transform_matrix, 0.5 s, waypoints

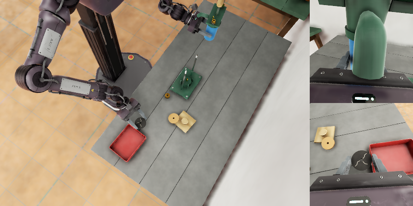R 454 -352 859, 70 -9 -71, -12 -99 0, 57. L 496 268 945, 95 18 -25, 19 -98 0, 57. Base. Camera 697 -558 1974, -20 28 -94, 83 56 -1
right matrix: 0.707 -0.124 0.696 0.454 -0.088 -0.992 -0.087 -0.352 0.701 0.000 -0.713 0.859; gripper: 0.057
left matrix: 0.241 0.190 0.952 0.496 0.044 -0.982 0.184 0.268 0.969 -0.002 -0.246 0.945; gripper: 0.057
base: 0.000 0.000 0.000

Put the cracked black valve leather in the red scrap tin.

right matrix: 0.704 -0.170 0.689 0.452 -0.124 -0.985 -0.117 -0.464 0.699 -0.003 -0.715 0.838; gripper: 0.051
left matrix: 0.234 0.182 0.955 0.495 0.043 -0.983 0.177 0.267 0.971 0.000 -0.238 0.948; gripper: 0.040
